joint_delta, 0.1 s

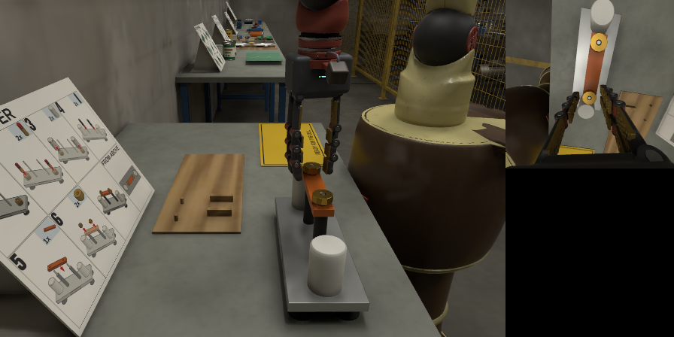R joints -23 -2 34 108 0 41 121, 439 175 158, -1 -1 -100, 99 -14 -1, 45. Torso joints 262. Camera 731 699 410, -30 -86 -41, -94 33 0

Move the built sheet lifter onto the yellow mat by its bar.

R489512498487502505580505
